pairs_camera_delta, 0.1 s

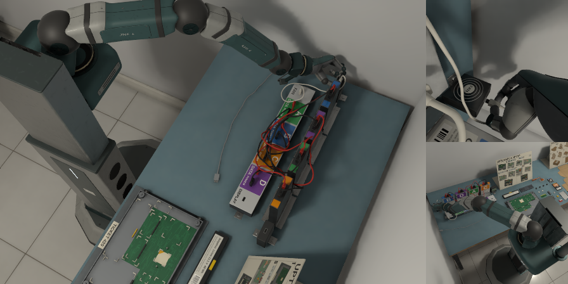R 419 -194 1567, 76 64 15, 57 -75 32, 1, tips 18 34 107, 19 57 108, 7 44 65. Base. Camera 1431, -7 -44 -89

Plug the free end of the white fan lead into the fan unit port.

position x=-1 y=-1 z=-1 grip=-1 thumb thumb_x=+1 thumb_y=+4 thumb_z=-1 index index_x=+1 index_y=-4 index_z=-2 middle middle_x=+0 middle_y=+0 middle_z=+0 | base forward=+0 left=+0 turn_left=+0.0
